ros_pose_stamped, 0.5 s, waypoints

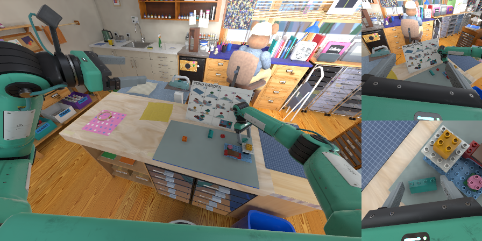R 650 -385 47, -41 -29 -86, -58 82 1, 80. L 485 170 552, 72 -65 -26, -69 -70 -17, 110. Base. Camera 138 5 696, 71 4 -70, 6 -100 0
right_pose: {position: {x: 0.6500, y: -0.3850, z: 0.0466}, orientation: {x: 0.294, y: -0.919, z: 0.077, w: 0.249}}
right_gripper: {position: 0.0798}
left_pose: {position: {x: 0.4847, y: 0.1700, z: 0.5516}, orientation: {x: 0.713, y: -0.347, z: 0.586, w: 0.168}}
left_gripper: {position: 0.1100}
base: {forward: 0.0000, left: 0.0000, turn_left: 0.000}

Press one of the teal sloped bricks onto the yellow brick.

right_pose: {position: {x: 0.6498, y: -0.3849, z: 0.0354}, orientation: {x: 0.289, y: -0.921, z: 0.076, w: 0.250}}
left_pose: {position: {x: 0.4843, y: 0.1694, z: 0.5518}, orientation: {x: 0.712, y: -0.347, z: 0.587, w: 0.168}}
base: {forward: 0.0006, left: -0.0004, turn_left: 0.000}
